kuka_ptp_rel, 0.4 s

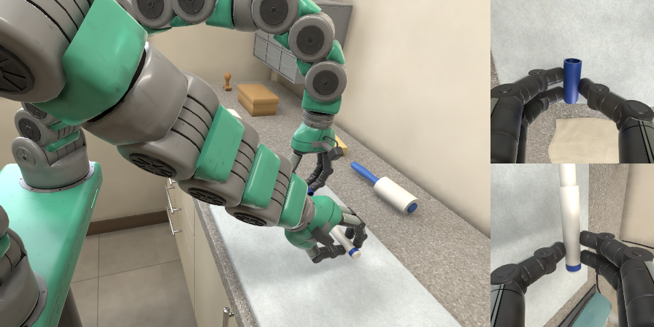R joints 9 3 15 33 13 -2 -51, 662 -260 91, 75 13 -64, 63 11 77, 11, tips 0 -14 144, 12 14 146, -12 14 146. L joints -30 15 2 11 -3 30 36, 650 -81 92, 1 -1 -100, -99 -16 0, 11, tips 0 13 145, 12 -15 146, -12 -15 146. Camera 378 -620 487, 21 83 -52, 98 -19 8

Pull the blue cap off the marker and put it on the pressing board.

R: PTP_REL {A1 1.38, A2 1.27, A3 -12.06, A4 -3.86, A5 7.49, A6 9.30, A7 9.66}
R: GRIP(0.0)
L: PTP_REL {A1 -0.07, A2 0.36, A3 -0.14, A4 0.37, A5 0.19, A6 -0.72, A7 0.33}
L: GRIP(0.0)
